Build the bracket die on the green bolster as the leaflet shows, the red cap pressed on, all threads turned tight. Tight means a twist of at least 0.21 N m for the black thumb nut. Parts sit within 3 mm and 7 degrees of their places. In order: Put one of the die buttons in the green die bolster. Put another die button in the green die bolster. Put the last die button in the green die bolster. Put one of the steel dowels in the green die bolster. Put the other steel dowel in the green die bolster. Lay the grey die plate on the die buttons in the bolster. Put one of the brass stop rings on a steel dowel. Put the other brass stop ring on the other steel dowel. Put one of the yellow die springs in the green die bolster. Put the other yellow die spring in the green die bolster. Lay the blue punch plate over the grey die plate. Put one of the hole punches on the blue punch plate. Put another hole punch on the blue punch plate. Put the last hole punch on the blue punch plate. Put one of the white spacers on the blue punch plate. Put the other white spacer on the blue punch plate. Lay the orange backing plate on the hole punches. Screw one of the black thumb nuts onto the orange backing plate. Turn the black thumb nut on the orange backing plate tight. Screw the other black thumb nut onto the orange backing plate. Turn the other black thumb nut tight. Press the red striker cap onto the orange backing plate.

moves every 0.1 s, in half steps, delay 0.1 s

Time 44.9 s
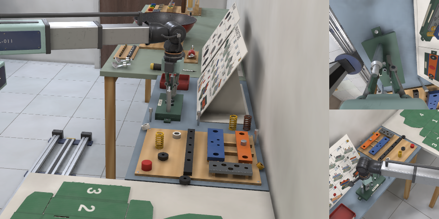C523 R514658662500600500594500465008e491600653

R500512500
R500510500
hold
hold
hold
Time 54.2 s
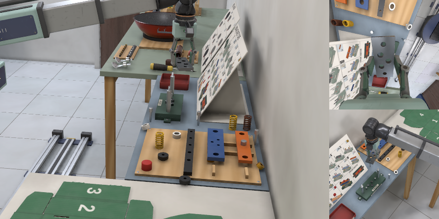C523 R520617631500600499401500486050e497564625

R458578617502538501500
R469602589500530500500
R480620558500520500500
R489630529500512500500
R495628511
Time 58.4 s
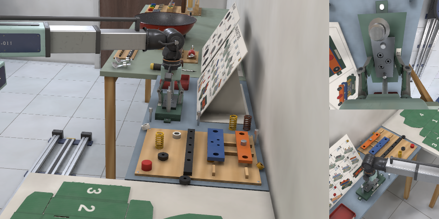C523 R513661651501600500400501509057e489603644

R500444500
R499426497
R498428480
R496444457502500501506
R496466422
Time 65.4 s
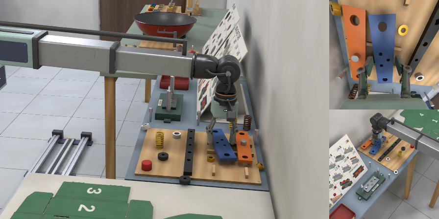C523 R551659571500600500401500488057e526601574

R480418460500464500500
R475446449500438500500
R474468447500418500500
R476490452500406500500
R480504457500400500500
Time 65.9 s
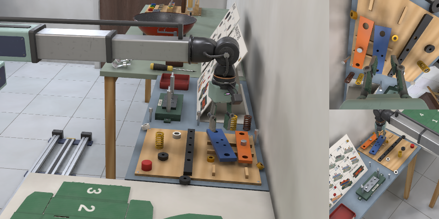C523 R547645564500600500407500462035e523589568

R480514460500398500500
R483522463500398500500
R484528469500398500500
R486534473500398500500
R489542477500396500500
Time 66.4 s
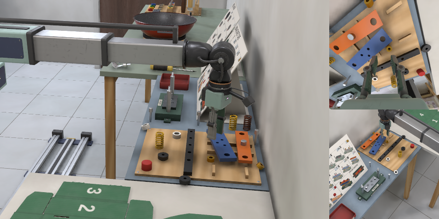C523 R544647557500600500452500412035e519591561

R490550482500400500500
R493550489500420500500
R497548493500444500500
R499534497500468500500
hold
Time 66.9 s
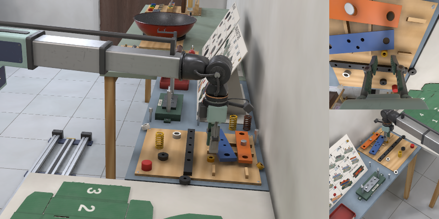C523 R542656553500600500510500400035e517599558

hold
hold
hold
R500504500
R499510502
R499522502
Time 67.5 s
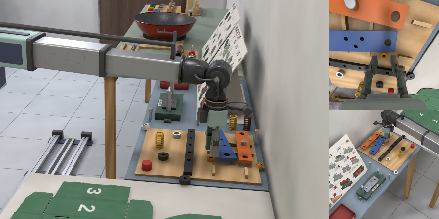C523 R542659553500600500517500401035e517601558

R499530502
R500532500
R500526500
R500516500
hold
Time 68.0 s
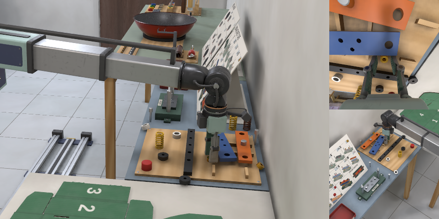C523 R542664553500600500517500401035e517605558

R500504500
R500502500500500500475
hold
hold
hold
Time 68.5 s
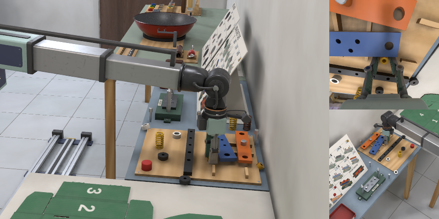C523 R542665553500600500517500401024e517606558

hold
hold
R500488500
R500470500
R500440500
R502414504500502500500
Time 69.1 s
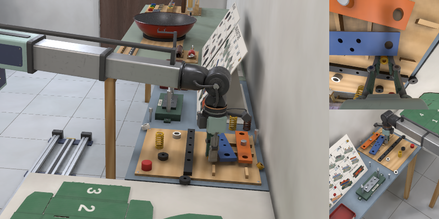C523 R542662553500600500517500401020e517605558

R513402525500510500500
R530404551500518500500
R543416583500528500500
R551430604500536500500
R547444618500542500500
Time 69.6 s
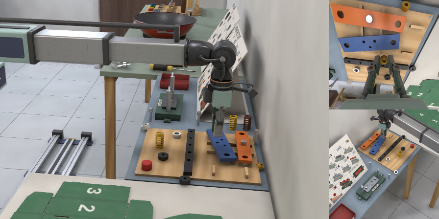C523 R546645561500600500507500400020e520590563

R540454626500546500500
R529464628500548500500
R518470626500550500500
R509476623500550500500
R498478621500548500500
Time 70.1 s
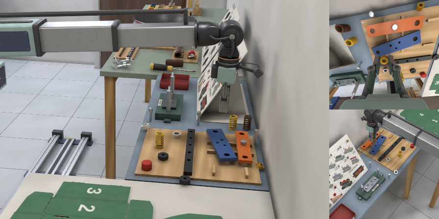C523 R553637586500600500475500403020e528582585

R486480618500548500500
R474484615500548500500
R462486611500550500500
R452490609503550499500
R441492607503550499500
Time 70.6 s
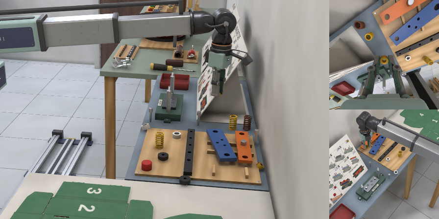C523 R549633608500600499445499417020e525579605

R430494602503548499500
R416494601500548500500
R403496596500548500500
R391498590500546500500
R382502580500542500500
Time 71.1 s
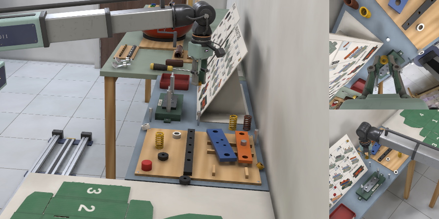C523 R533632628500600500421500439020e511578623

R385504568502536501500
R396510554502530501500
R427532535
R456558518
R481588507500504500500
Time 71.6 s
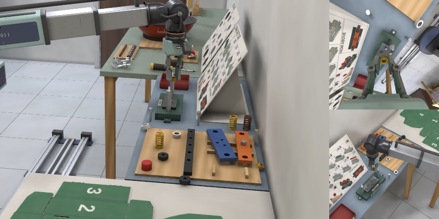C523 R514635640500600500410500457020e490579633

R493602503
R497592501
R497570501
R500540500
hold
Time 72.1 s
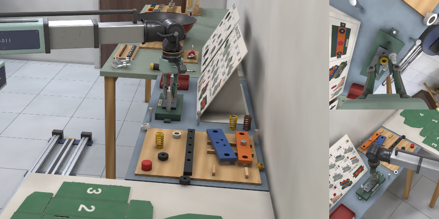C523 R512651640500600500409500458020e488594634

R500506500
hold
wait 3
R500504500
R500508500
R500510500
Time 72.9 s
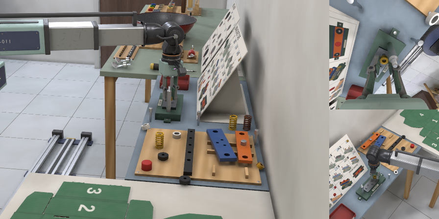C523 R512653640500600500409500458020e487596634

R500512500
R500512500
R500514500
R500514500
R500514500
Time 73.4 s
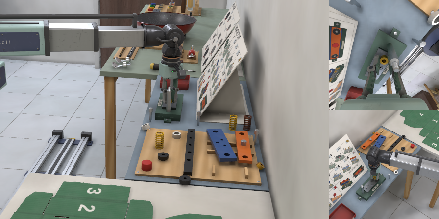C523 R512655640500600500409500458020e488598634

R500512500
R500512500
hold
hold
hold
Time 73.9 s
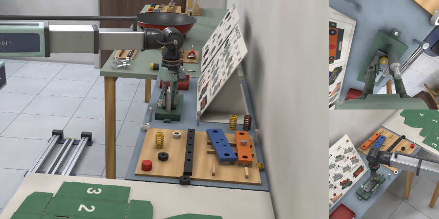C523 R512658640500600500409500458020e488600634

hold
R500502500500500500510
R500502500500500500508
hold
R503502499
R500500500500500500500
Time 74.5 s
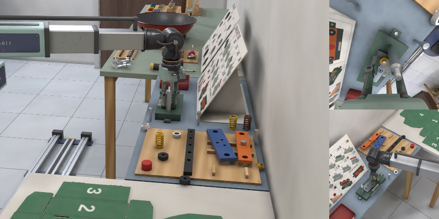C523 R512658640500600500409500458029e488600634

hold
R500500500
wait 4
R500486500
R500468500
R500432500
R500400500
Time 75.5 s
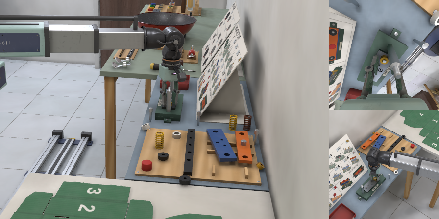C523 R512656640500600500409500458029e488599634

R500378500
R501372498
R508394486499496497500
R519422469499490497504
R541456438498474492500
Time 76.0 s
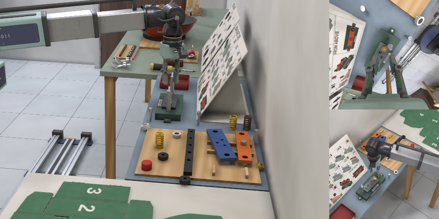C523 R512635640500600500409500458029e488581634

R561476408497458486500
R578492381494440480500
R587498366490426475500
R593504360485416472500
R594506358481412470500
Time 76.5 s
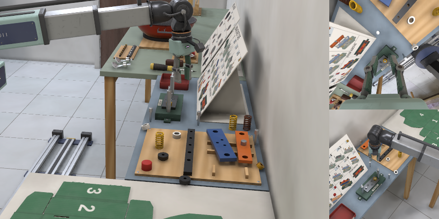C523 R524629623510600499425507434033e493576620

R594510358478412470500
R592512359475418473500
R592516359475430475500
R592518359479444480500
R592524359485462486500
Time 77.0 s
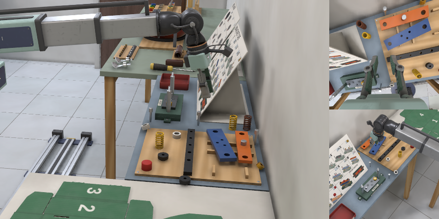C523 R542631595530595497474505404033e500579597

R591530361
R589536362
R588542364498498499500
R585554367
R580566373
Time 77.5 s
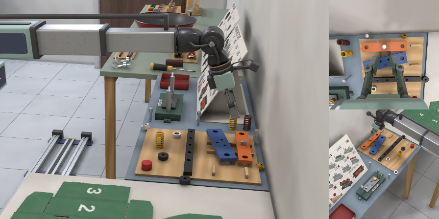C523 R560637568536593497491500400033e515585573

R570580390
R556590413
R537584443
R519566469
R507540488
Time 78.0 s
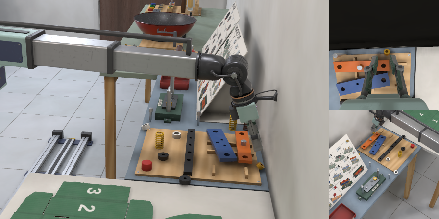C523 R574652548535593497491500400033e529599555

hold
hold
hold
hold
R503506499
R506514499
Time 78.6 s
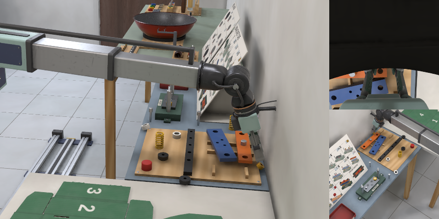C523 R574657546536593497491500400033e530603554

R510526499
R512536500
R509536501
R507530500
R503520499
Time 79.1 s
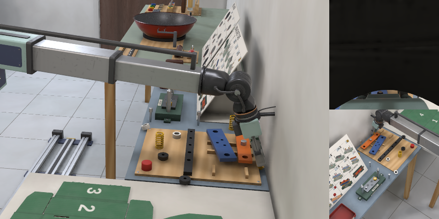C523 R576662546536593497491500400033e531607553

R500512500
R500508500
hold
R500502500500500500477
hold
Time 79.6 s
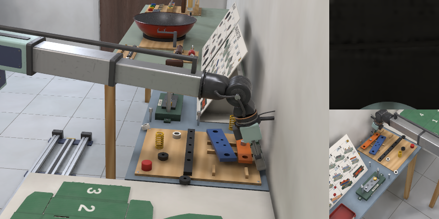C523 R576664546536593497491500400033e532610553

hold
hold
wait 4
R500496500
R499490497
R499484494
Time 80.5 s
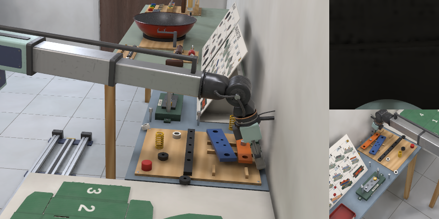C523 R576664546536593497491500400020e532610553

R497482486
R493486472
R489490458
R481494451
R477498453
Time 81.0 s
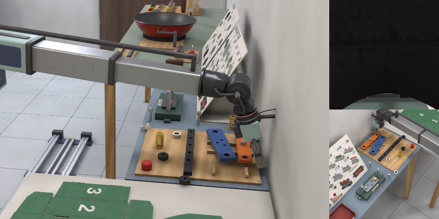C523 R576662543536593497491500400020e531607550

R480504464
R485506474
R491506485
R495504492500500500512
hold
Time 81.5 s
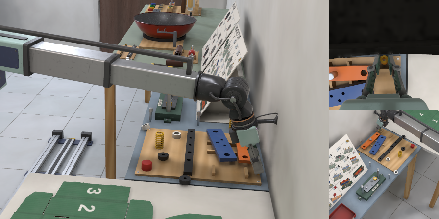C523 R572662536536593497491500400020e528607544

hold
hold
hold
hold
R499504502
R497506501
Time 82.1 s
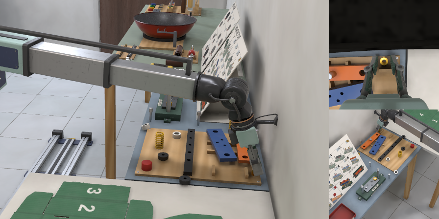C523 R572662535536593497491500400033e527608544

R497510501
R497510501
R497508501500500500477
hold
hold
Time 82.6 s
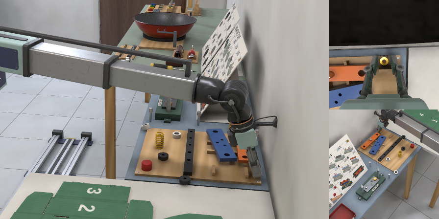C523 R571664535536593497491500400031e527609544

hold
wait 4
R500486500
R500468500
R499436502
R496408507499498502500
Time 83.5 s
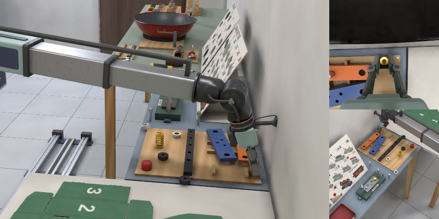C523 R571663535536593497491500400021e527608544

R486396531499492502500
R473398563499486502500
R458414594501480503500
R447430616500476504500
R442446629500472504500
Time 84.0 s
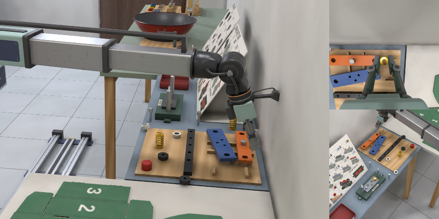C523 R568645543535594498496499400021e524592550

R439458636500470504500
R438466638500468504500
R438470638500464504500
R437476640501462503500
R437480640501462503500
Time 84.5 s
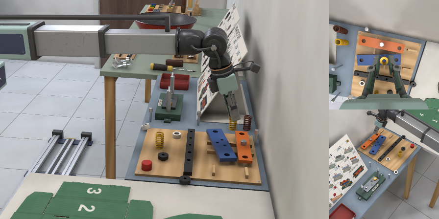C523 R556636569532595504517499401021e513583570

R436482642501462503500
R438484643502460501500
R438486643502460501500
R436488642502460501500
R436490642503460499500
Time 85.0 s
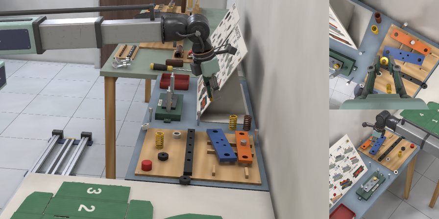C523 R544632597529595513542499409021e503580590

R436492642503460499500
R436494642503462499500
R436494642503464499500
R436496642504466498500
R436496642504468498500
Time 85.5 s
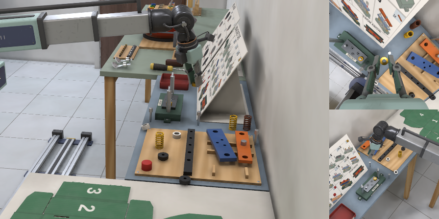C523 R531630624525595520564500423021e492579610

R436498642504470498500
R437500640504472498500
R442504629504476498500
R450510612504482498500
R465534580503488499500
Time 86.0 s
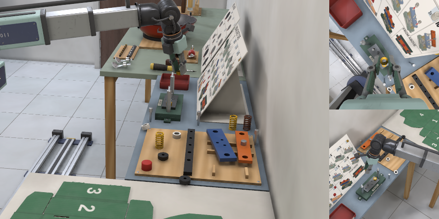C523 R519630652521594527578500438021e482579631

R481560547
R492592521
R496608507
R499598502
R498576499
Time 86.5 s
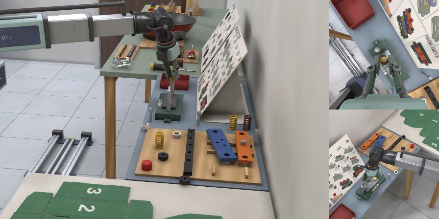C523 R514642662520593529581501442021e479590638

R498544499
hold
hold
R500502500
hold
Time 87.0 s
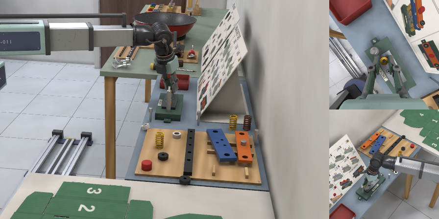C523 R514652662520593529581501442021e478598638

hold
R501502498
R501504498
R501508498
R500510500
R500512500
R500514500
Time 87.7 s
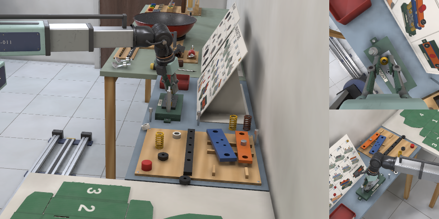C523 R514653662520593529581501442021e478599638

R500514500
R500514500
R500514500
R500514500
R500512500
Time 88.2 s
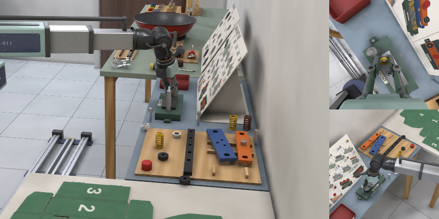C523 R514656662520593529581501442021e478602638

hold
hold
R500502500500500500510
R500502500500500500508
hold
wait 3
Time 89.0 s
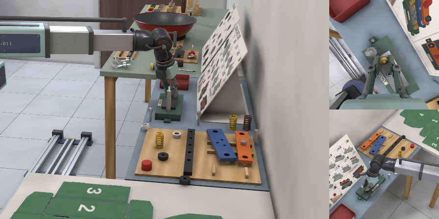C523 R514657662521593529581500442021e478603638

hold
hold
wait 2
R500486500
R500468500
R500436500
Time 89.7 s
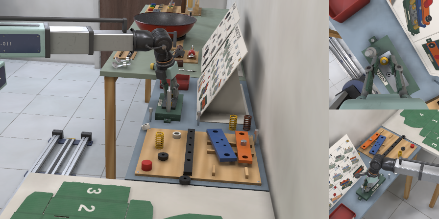C523 R514657662520593529581500442029e478603638

R500408500
R500388500
R499382497
R497402482
R495430459499504502510
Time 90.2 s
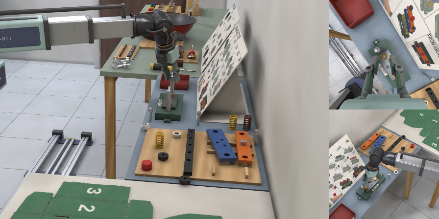C523 R514640662521593529581500442029e478588638

R491460424497508505500
R488478394495512509500
R485490368493516512500
R483496356491520515500
R482502350490524517500
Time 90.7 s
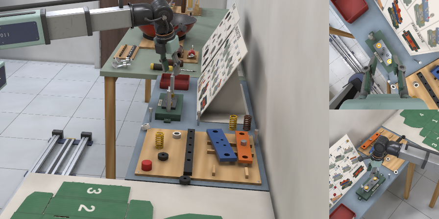C523 R512631647519595526578502437039e477579627

R482506350490526517500
R482508350487528518500
R482508350485528517500
R480512349485530517500
R480514349485530517500
